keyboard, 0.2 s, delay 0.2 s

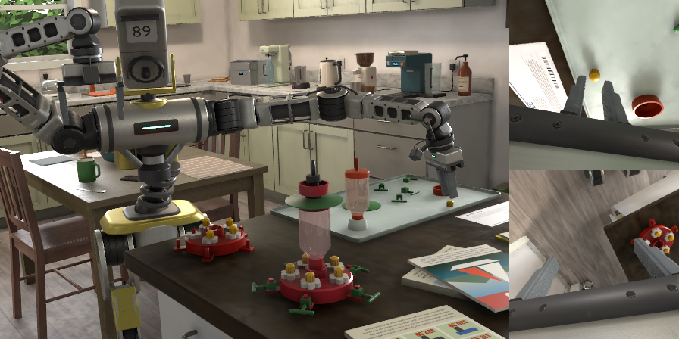R -371 181 1413, 0 100 0, 93 0 36, 110. L 483 443 1583, 21 98 5, -25 0 97, 25. Base. Camera 486, -1 22 98, 100 5 0

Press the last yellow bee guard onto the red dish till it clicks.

L> f11 s1
